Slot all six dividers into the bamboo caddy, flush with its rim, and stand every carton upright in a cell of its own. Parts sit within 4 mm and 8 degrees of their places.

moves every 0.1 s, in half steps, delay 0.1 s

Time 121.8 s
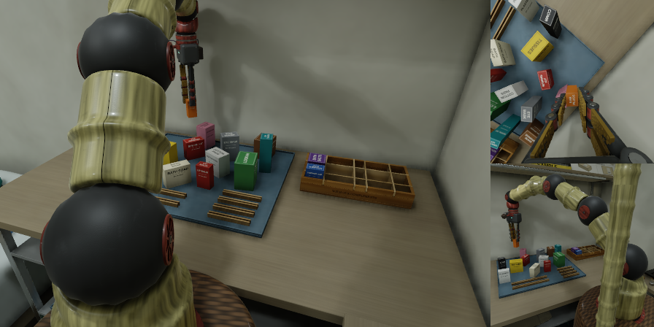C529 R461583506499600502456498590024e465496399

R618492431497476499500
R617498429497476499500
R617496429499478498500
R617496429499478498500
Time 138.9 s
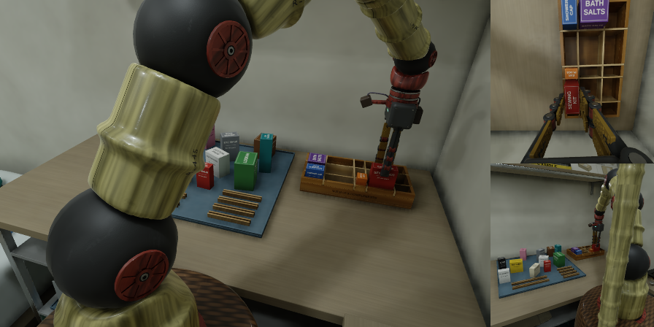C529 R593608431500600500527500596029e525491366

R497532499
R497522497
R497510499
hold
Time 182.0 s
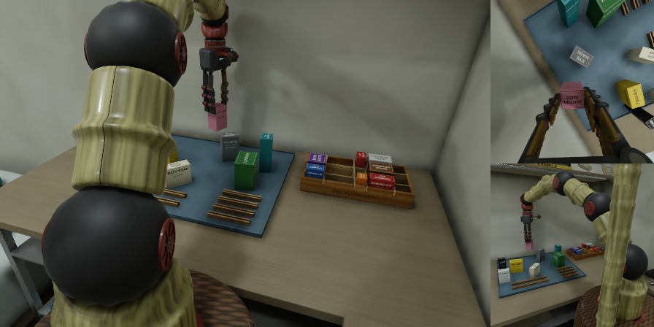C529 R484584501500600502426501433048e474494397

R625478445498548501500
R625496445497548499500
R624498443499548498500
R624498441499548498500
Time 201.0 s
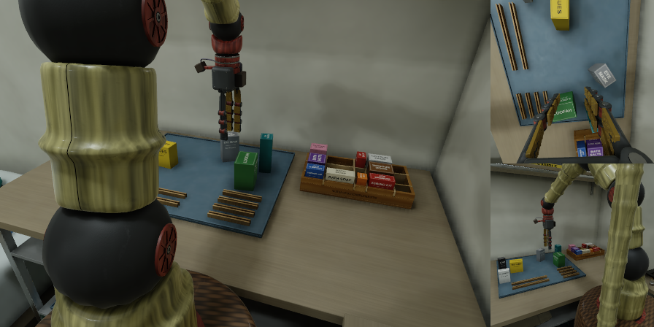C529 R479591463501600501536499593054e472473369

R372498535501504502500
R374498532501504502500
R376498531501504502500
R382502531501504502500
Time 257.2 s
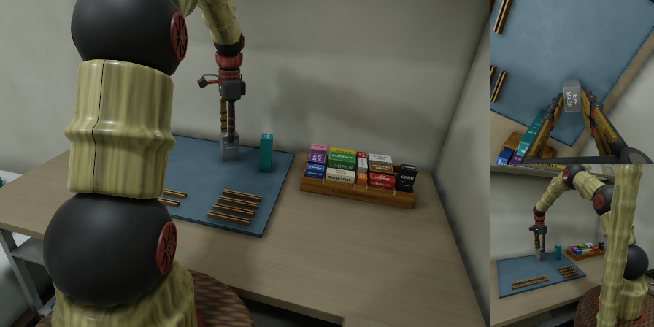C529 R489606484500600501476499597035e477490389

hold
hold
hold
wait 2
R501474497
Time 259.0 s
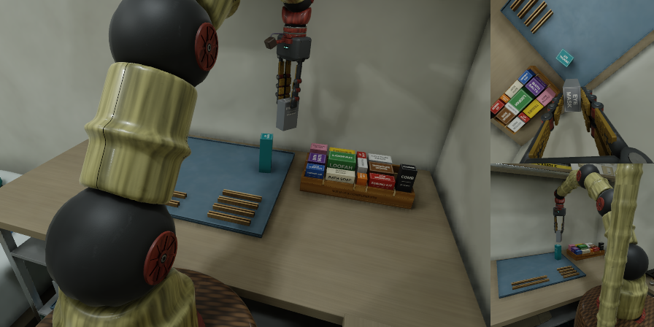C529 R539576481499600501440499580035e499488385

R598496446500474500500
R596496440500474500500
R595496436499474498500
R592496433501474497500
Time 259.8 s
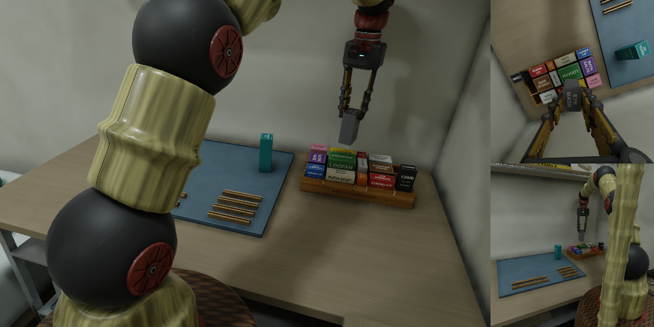C529 R580577456500600501414499552035e517488373

R593496437500476500500
R593496443500474500500
R589496451499476498500
R573496461499480498500
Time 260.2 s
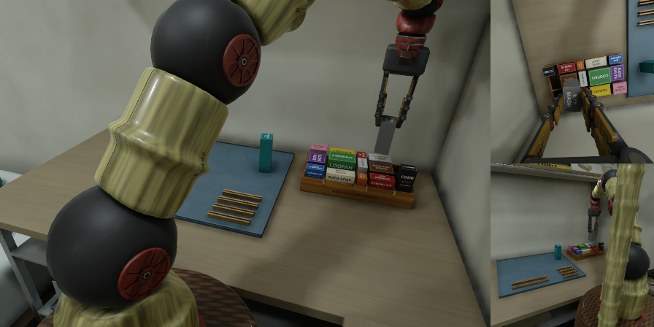C529 R603576442499600501406499533035e528493370

R552496472499486498500
R527496485501492497500
R507496496
R497498499
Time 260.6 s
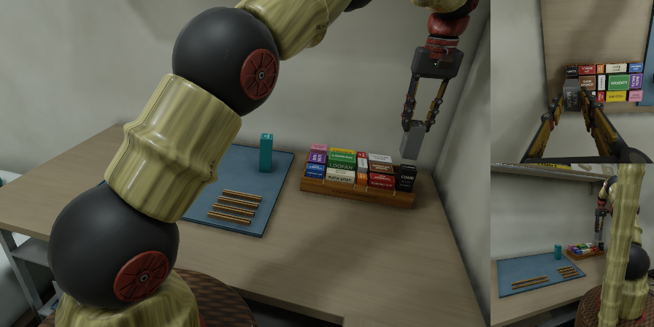C529 R611577439500600501404499527035e532496369

R497502499
hold
R499500496
hold
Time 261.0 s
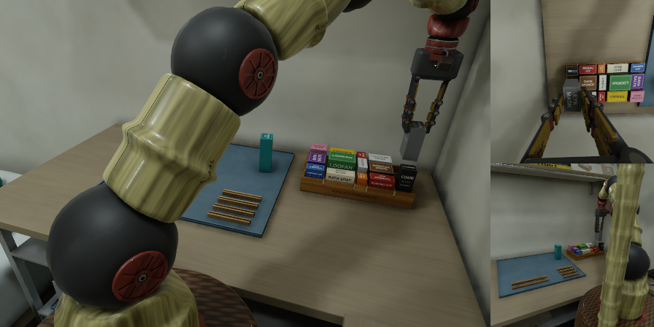C529 R611578439500600501404500527035e532496369

hold
hold
hold
R496496499
R493494498
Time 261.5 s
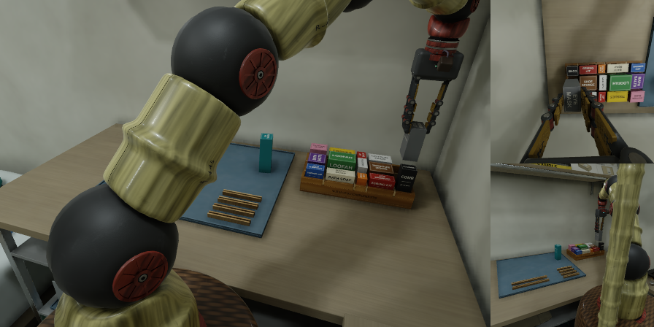C529 R611578439500600501404500527035e532496369

R493494498
hold
hold
hold
hold
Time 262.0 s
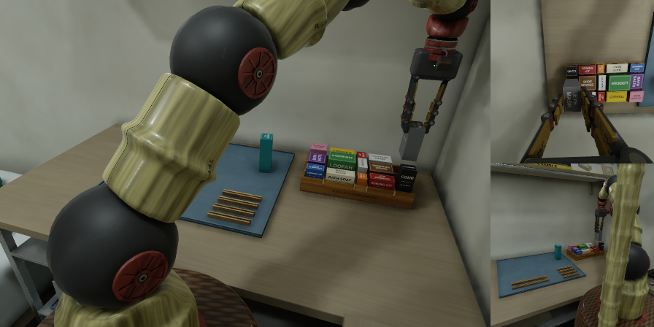C529 R610577439500600501404500527035e532496369

hold
R497500497
R497506497
R497518497
R497528497
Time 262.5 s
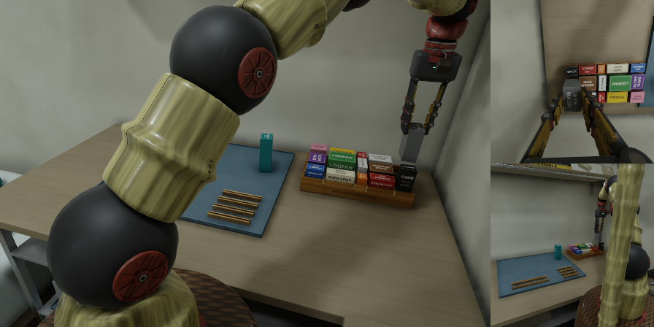C529 R610581439500600501404500527035e532496369

R497538497
R497542497
R497546497
R497546499
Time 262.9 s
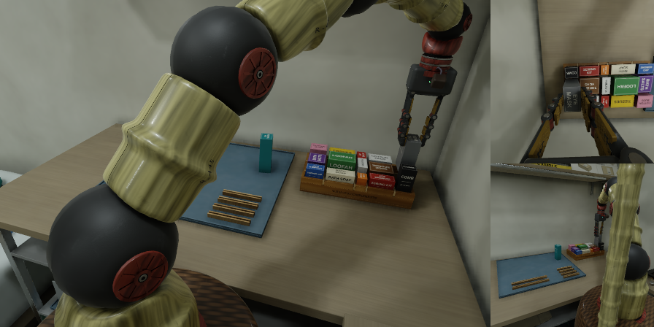C529 R610589439500600501404500527035e533498370

R497544499
R497544499
R497546497
R497544497
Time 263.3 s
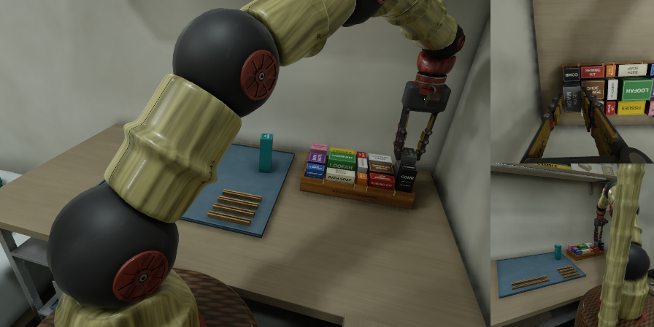C529 R610601439500600501404500527035e534502371

R497534499
R497522499
R497510499
hold
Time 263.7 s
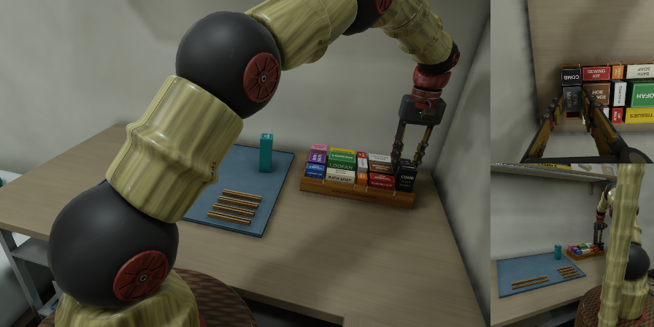C529 R610606439500600501404500527035e535504372

hold
R497498497500500500510
R497498497500500500505
hold
hold
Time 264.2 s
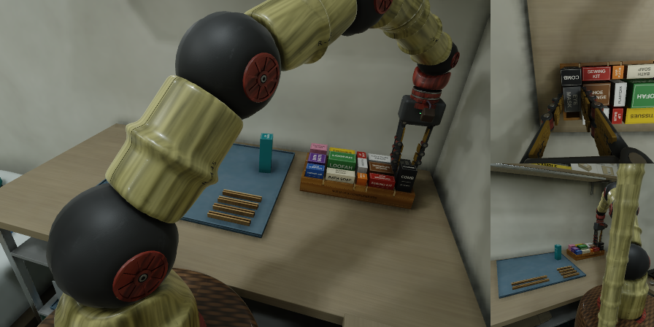C529 R610606439500600501404500527040e535504372

hold
hold
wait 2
R497472499
R492448501
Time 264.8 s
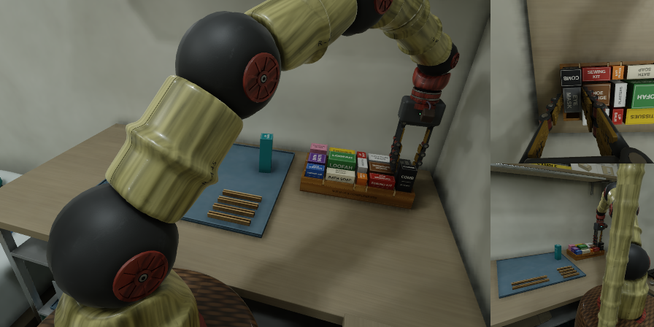C529 R610605439500600501404500527040e535503372

R469424508
R437424515500498500508
R403442526500494500500
R381472534498494501500
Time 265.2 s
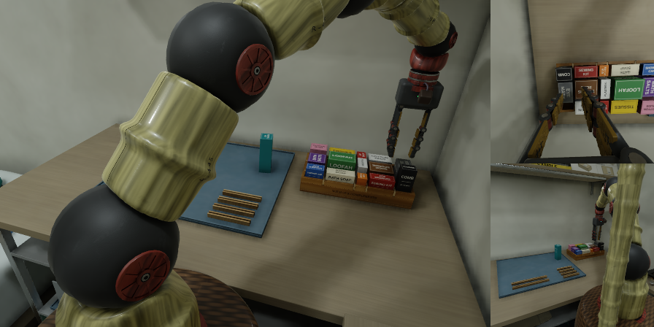C529 R602592442500600501403500526040e526493370

R369492538498494501500
R369496538500494500500
R370496535501494502500
R370494535501494502500
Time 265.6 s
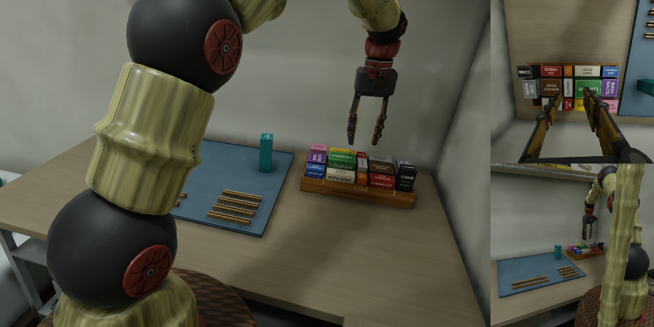C529 R572590451501600501402501521048e511485371

R369496538501494502500
R369496538501494502500
R369496538
R371496537501496502500
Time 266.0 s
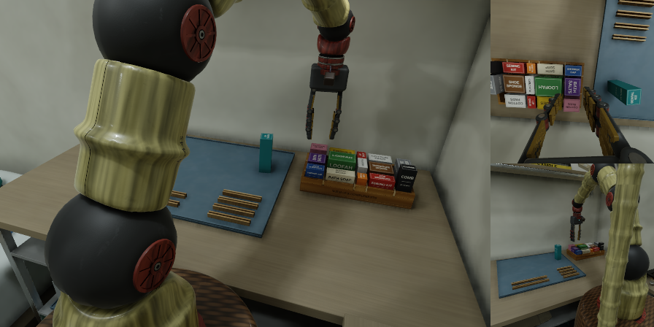C529 R544590459501600501401500517048e499480373

R374496534501494502500
R384496531501494502500
R411496524501496502500
R442496515
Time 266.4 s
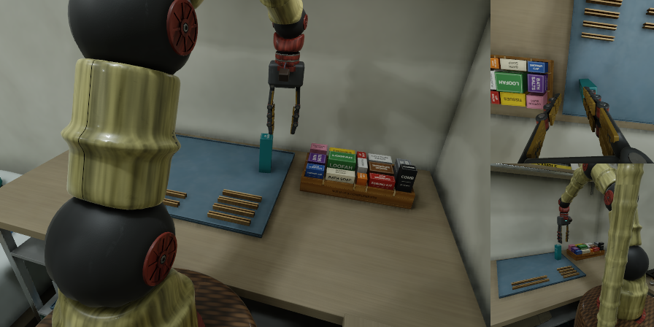C529 R521590466501600501401500514048e488479374

R473496507501498502500
hold
hold
R501498497
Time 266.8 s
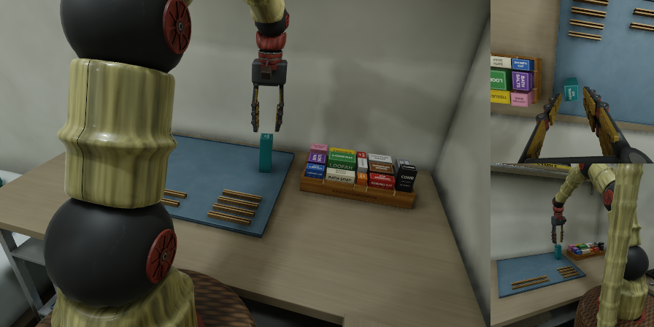C529 R517590467500600501401500513048e487479375

hold
hold
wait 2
R501496497
hold
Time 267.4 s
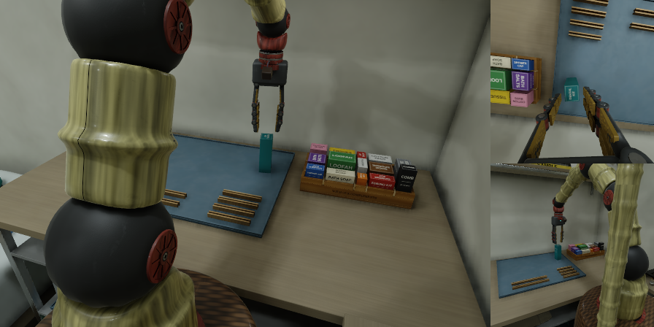C529 R517590467500600501401500513048e487479375

R501498497
hold
hold
R499496498
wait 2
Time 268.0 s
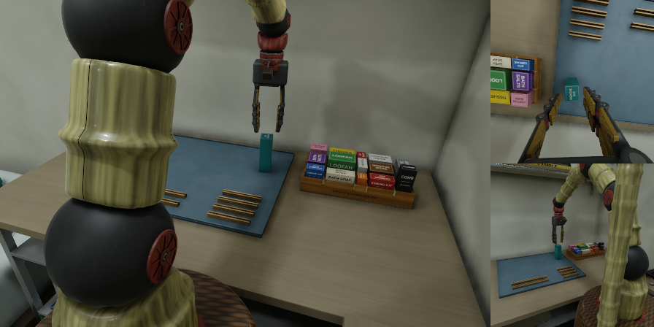C529 R518590467500600501401500513048e487479375

R499508498
R500522500
R499538498
R499544498
R499538498
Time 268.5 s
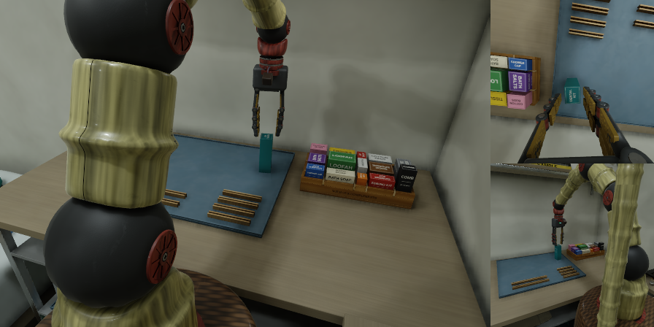C529 R518596467500600501401500513048e488481377

R499526498
R499512498
R499504496
hold
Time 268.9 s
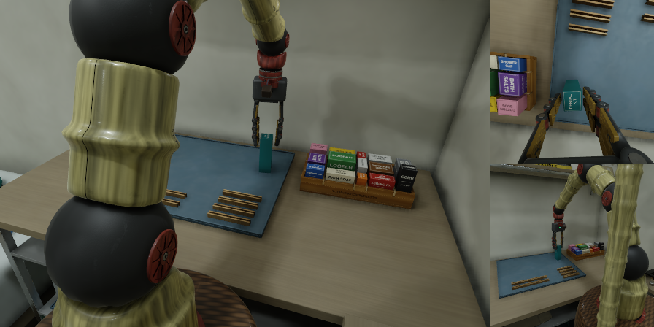C529 R518602467500600501401500513048e489483378

hold
R499498498500500500484
hold
hold
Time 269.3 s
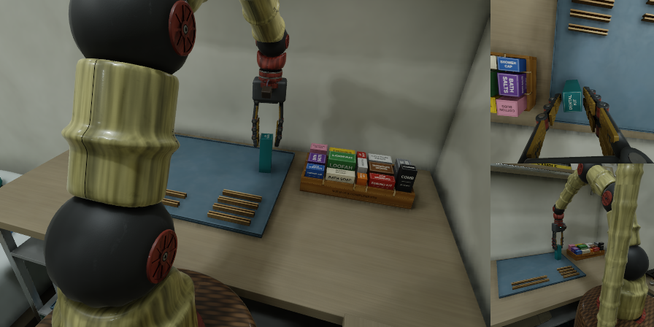C529 R518602467500600501401500513045e489483379

hold
hold
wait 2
R499496498500500500496
hold
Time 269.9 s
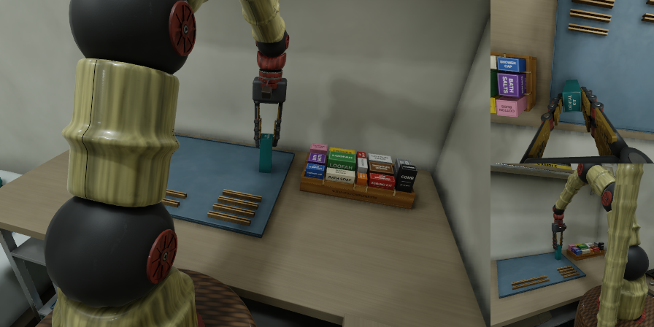C529 R518602467500600501401500513035e489483379

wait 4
R499472498
R506446498
R526416495
R552404491500502500500
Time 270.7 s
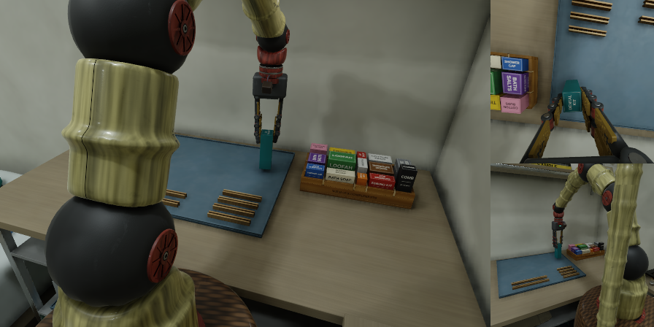C529 R520593467500600501401500513035e489480376

R584404493500504500500
R606420494498506501500
R615452497
R618482498499504498500
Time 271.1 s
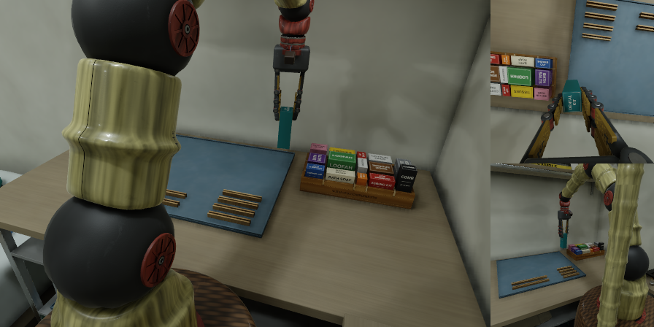C529 R540577466499600501401499516035e497479374

R618498500499506498500
R616498499501506497500
R615496497501506497500
R614498495
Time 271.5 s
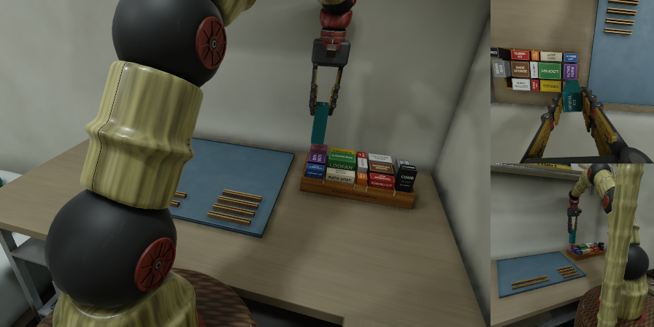C529 R565577466499600501402499520035e509488378

R613498491499504498500
R611498486499506498500
R609498480501506497500
R609496472501506497500
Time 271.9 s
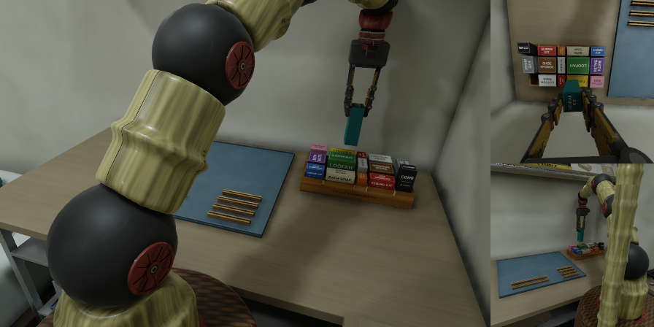C529 R589577464499600500403499523035e523499382

R605496460
R599496454502504499500
R580498456502504499500
R557496462499504498500
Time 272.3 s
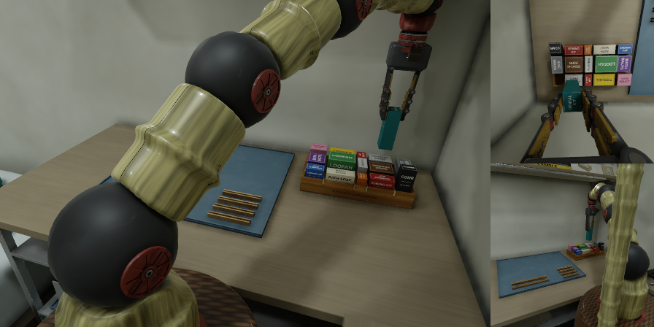C529 R608577457499600501403499526035e536510380

R528496478
R509496489
R499500496
R497502497
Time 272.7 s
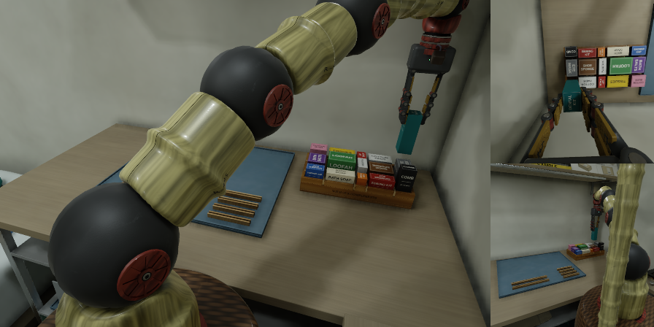C529 R615577453500600500404500527035e538512380

hold
hold
hold
R495496497
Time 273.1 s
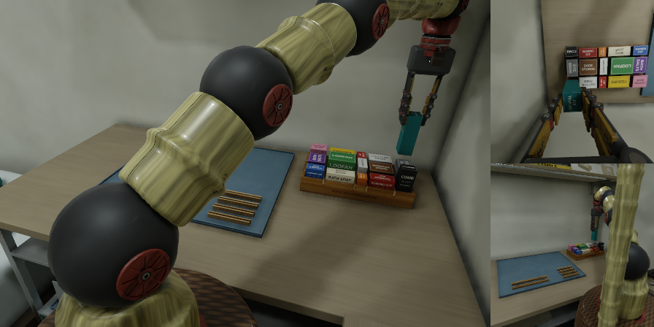C529 R615578453500600500404500527035e538512380

hold
hold
R494496496
R492496496
R492496496
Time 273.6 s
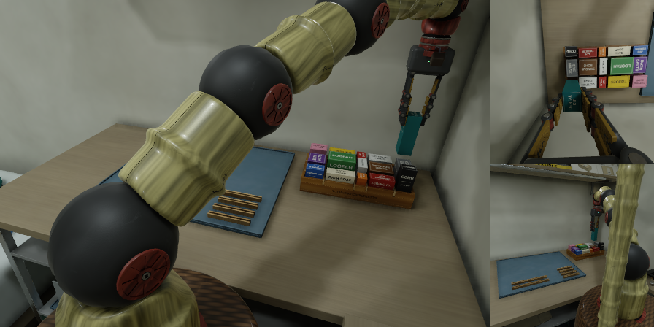C529 R614578453500600500404500527035e538512380

hold
hold
hold
hold
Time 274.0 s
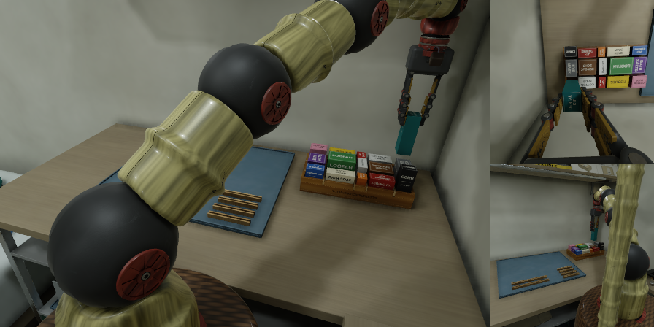C529 R614578453500600500404500527035e538512380

hold
R496500493
R495506491
R497518492
R499530496
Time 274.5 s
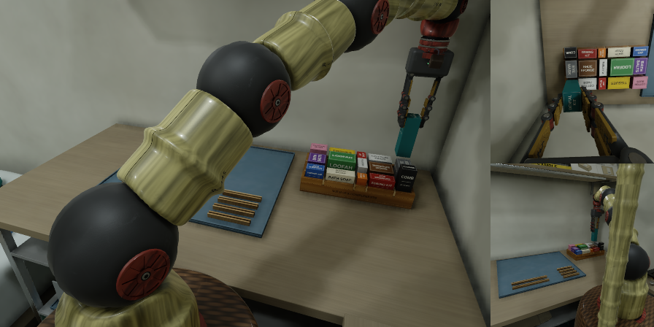C529 R614580452500600500404500527035e538511379

R497542499
R495546497
R495546497
R497544497
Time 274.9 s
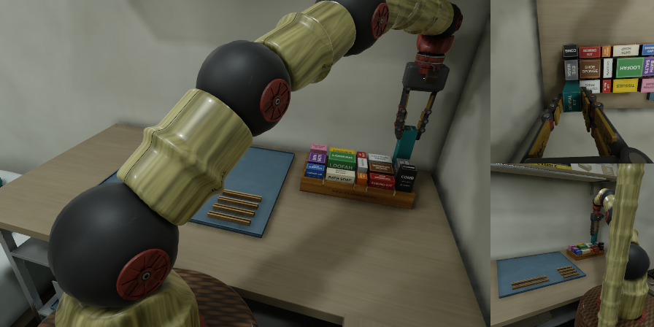C529 R614590452500600500404500527035e538512379

R497546497
R497544497
R497536497
R497526497
